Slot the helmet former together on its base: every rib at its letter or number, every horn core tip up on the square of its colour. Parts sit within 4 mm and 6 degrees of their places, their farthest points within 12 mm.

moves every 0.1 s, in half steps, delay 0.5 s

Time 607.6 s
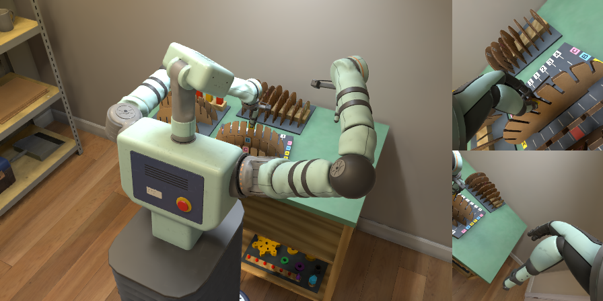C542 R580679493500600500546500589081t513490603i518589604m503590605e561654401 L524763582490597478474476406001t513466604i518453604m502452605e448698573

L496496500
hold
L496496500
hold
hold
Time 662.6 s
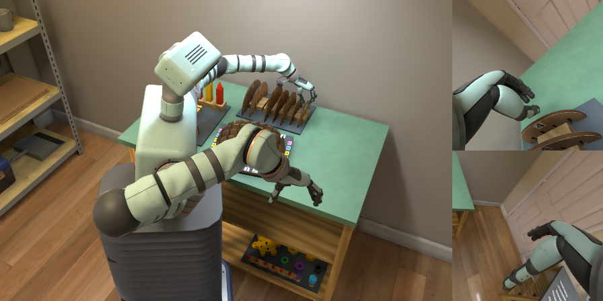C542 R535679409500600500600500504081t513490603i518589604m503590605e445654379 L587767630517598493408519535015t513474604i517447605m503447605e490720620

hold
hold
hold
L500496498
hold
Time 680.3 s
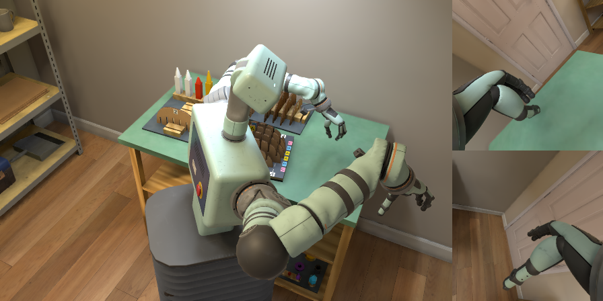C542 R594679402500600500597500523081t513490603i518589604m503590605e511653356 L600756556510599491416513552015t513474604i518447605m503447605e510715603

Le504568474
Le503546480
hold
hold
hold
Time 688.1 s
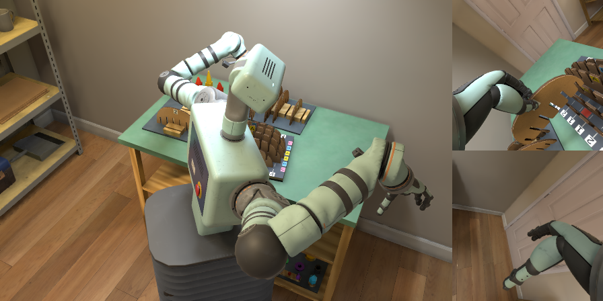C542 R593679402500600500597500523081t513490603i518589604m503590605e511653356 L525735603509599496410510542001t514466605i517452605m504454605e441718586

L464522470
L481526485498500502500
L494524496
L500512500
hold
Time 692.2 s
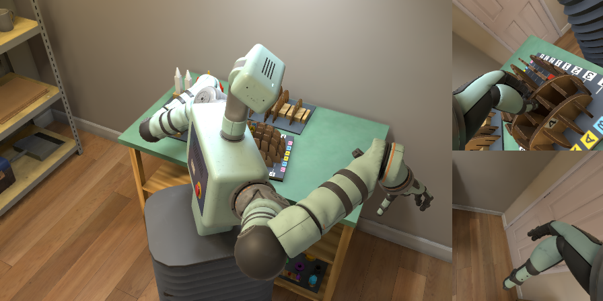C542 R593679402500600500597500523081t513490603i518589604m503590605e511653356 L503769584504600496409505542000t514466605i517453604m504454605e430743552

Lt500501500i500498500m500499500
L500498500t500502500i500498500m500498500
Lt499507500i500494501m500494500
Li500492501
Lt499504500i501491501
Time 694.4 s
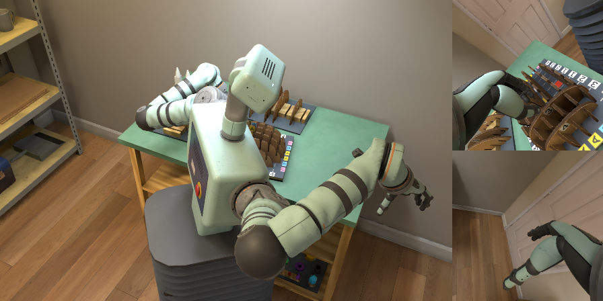C542 R593679402500600500597500523081t513490603i518589604m503590605e511653356 L503757585504600496409505542015t513475605i518446605m504447605e427735558

R498446500e498450498 L498446500e481416517
R500450498e500452498 L500448500e485426515
R502458498e500454498 L502456500e489440511
R504462500e502456496 L502460498e491446510
R502460502e502456496 L500460498e491448510
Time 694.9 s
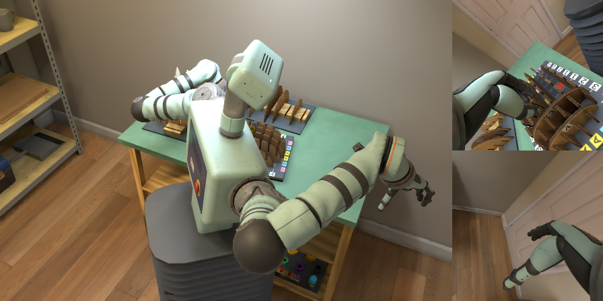C542 R592673402500600500597500523081t513490603i518589604m503590605e510645357 L503751585504600496409506542015t513475605i518447606m504447605e421718561

R502458500e502456498 L500458500e493446510
R502460500e502456498 L500460500e493448510
R502462500e502456498 L502460500e495446510
R504460500e502456498 L502456500e495442512
R504464500500500502500e504458498 L502460500500500502500e495444510
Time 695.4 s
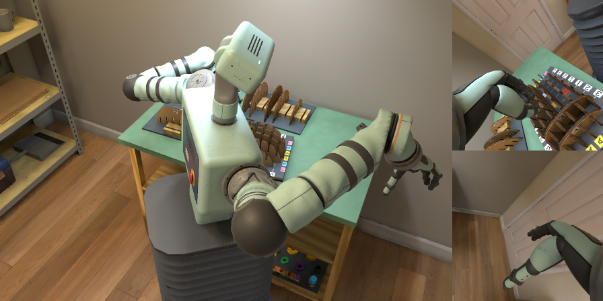C542 R592661402501600500597499523081t513490603i518589604m503590605e510635356 L503739585505600496409506542015t513475605i518447606m504447605e419704564

R504474500e502462496 L502474500e498456508
Re502478496 L502488500e498472504
Le500488502
hold
hold
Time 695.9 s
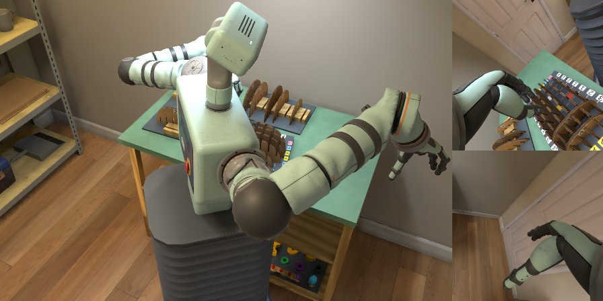C542 R592650402501600500597499523081t513490603i518589604m503590605e511623356 L503728585505600496409506542015t513475605i518447606m504447605e417688566

hold
hold
B497502498
B490506493
B483511487
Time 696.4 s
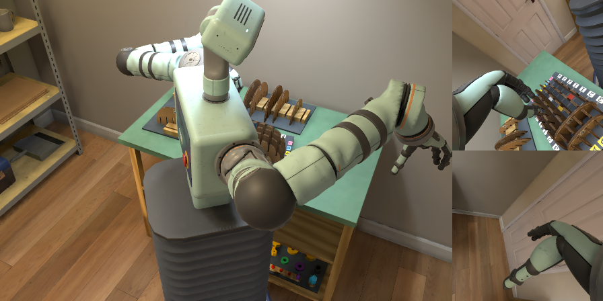C542 R593647402500600500597500523081t513490603i518589604m503590605e511618355 L503725585504600496409505542015t513475605i518447606m504447605e417682568

B476515482
B469520477
B463524473
B457528469
R498496504 B453530465
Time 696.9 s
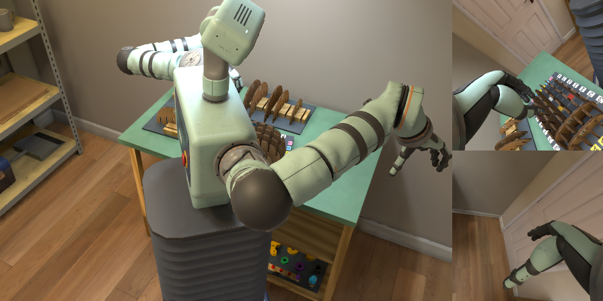C542 R589648401499600500598501521081t513490603i518589604m503590605e505618356 L503725585503600496410504544015t513475605i518447606m504447605e414682571

B449533462
B446536460
B444538458
B443538457
B442538457
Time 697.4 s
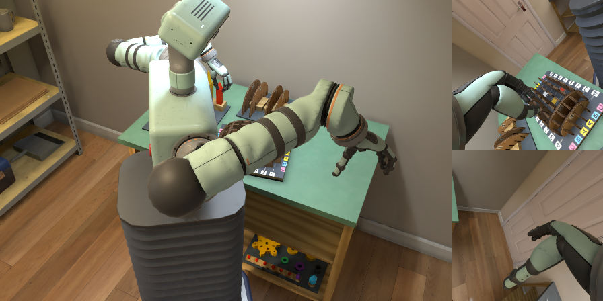C542 R560647400500600500599500512081t513490603i518589604m503590605e478618362 L492725592503600496415505552015t513475605i518447606m504447605e405682583

B443538457
B444537458
B446536460
B450533462
B454530465
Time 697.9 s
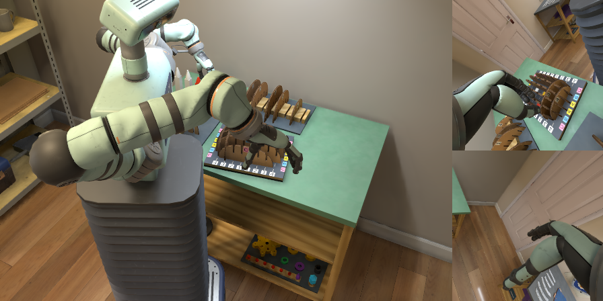C542 R514647404500600500600500496081t513490603i518589604m503590605e429618379 L477725604503600495424505565015t513475605i518447606m504447605e391682609

B458527469
B464524474
B470519478
B477515483
B484510488
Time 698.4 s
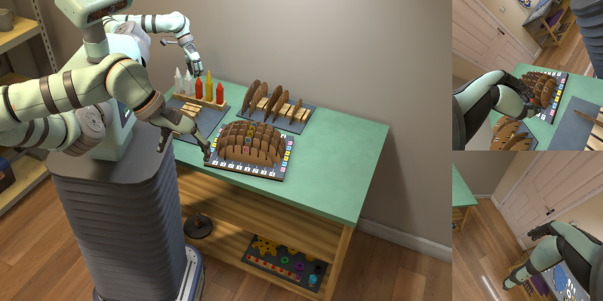C542 R468647417500600500598500479081t513490603i518589604m503590605e375618408 L465725620502600495436505576015t513475605i518447606m504447605e380682641

B491506493
hold
hold
hold
hold
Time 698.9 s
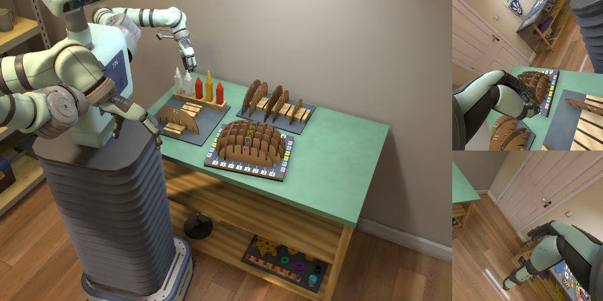C542 R448647425500600499596500472081t513490603i518589604m503590605e356618422 L460725628501600494442505581015t513475605i518447606m504447605e377682654

hold
hold
hold
hold
hold
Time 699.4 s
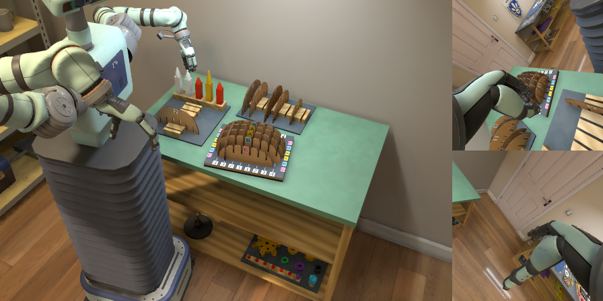C542 R447647425500600500596500471081t513490603i518589604m503590605e353618425 L461725628501600495442505581015t513475605i518447606m504447605e377682656

L496502494500510500500e502518496
L490508491500520500500e504532494
L487520491498528498500e509544490
L485532489498534498500e511544491
L483536489498536500500e512532495
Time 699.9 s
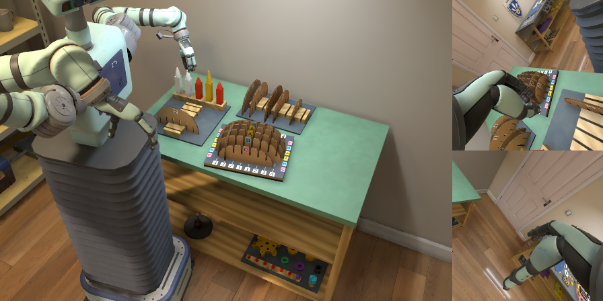C542 R447647425500600500596500471081t513490603i518589604m503590605e353618425 L460725628501600495442505581015t513475605i518447606m504447605e377682656

L483538489500536500500e514524497
L483540487500534500500
L483540487498534500500
L483542487498536500500
L483542487500536500500
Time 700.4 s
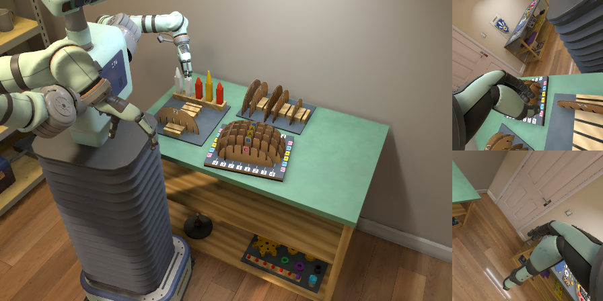C542 R447647425500600500596500471081t513490603i518589604m503590605e353618425 L456731626501600493463507593015t513475605i518447606m504447605e378691654

L483542489500536500500
L483542489498536500500
L483544489498536500500
L485544487498534500500
L487542489498530500500
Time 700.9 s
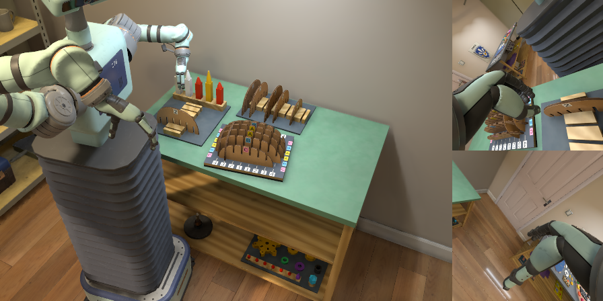C542 R447647425500600500596500471081t513490603i518589604m503590605e353618425 L451743623499600492496508600015t513475605i518447606m504447605e382696654

L487538491500526500500
L490532493500520500500
L494526494500514500500
L496514496
hold
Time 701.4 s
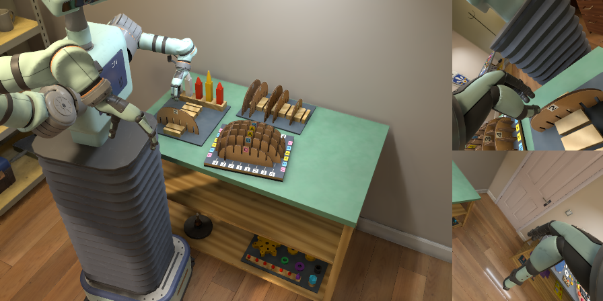C542 R447647425500600500596500471081t513490603i518589604m503590605e353618425 L446757619497599490532510594015t513475605i518447606m504447605e388702653

L500496500
hold
hold
hold
L500512500
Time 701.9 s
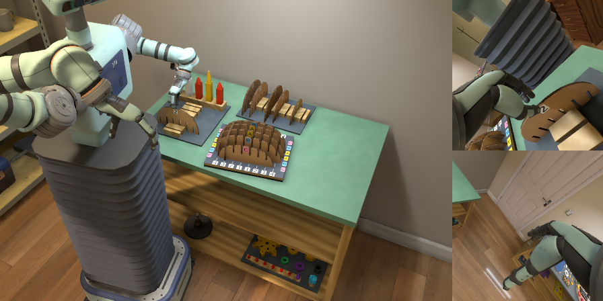C542 R447647425500600500596500471081t513490603i518589604m503590605e353618425 L444763618496599491542510590015t513475605i518447606m504447605e390705652

L498526500500502500500
L498528500
L498524500
L500514498
hold
hold
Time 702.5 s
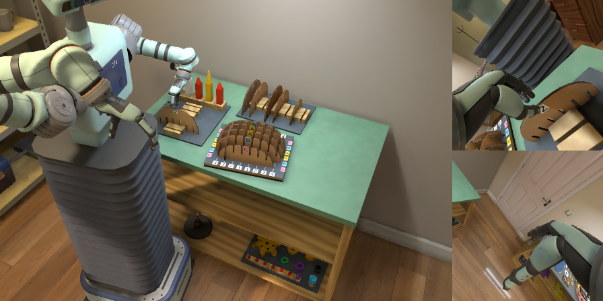C542 R447647425500600500596500471081t513490603i518589604m503590605e353618425 L444765618496599491542510590015t513475605i518447606m504447605e390707651

L500496500
hold
hold
Lt500489498i500508498m500505500
hold
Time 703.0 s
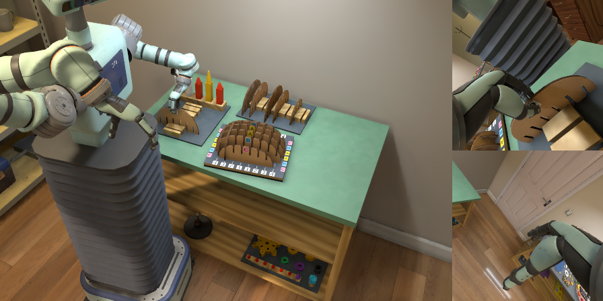C542 R447647425500600500596500471081t513490603i518589604m503590605e353618425 L444770618495599491542510590015t513475605i518447606m504447605e390709650

Lt501489498i500508498m500505500
Lt501491498i499508497m500503500
Lt501489497i499509497
Lt501487496i499509496m499503499
Lt501485495i499509496m499505499
Lt502484494m499506499
Lt502483493m500507498
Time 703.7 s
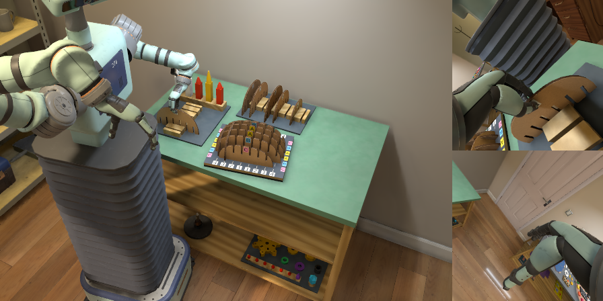C542 R447647425500600500596500471081t513490603i518589604m503590605e353618425 L444770618496599491542510590002t513467604i518453605m504451605e390709650

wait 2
L500484500
L502468500
L500460500
L500456500
L500458500
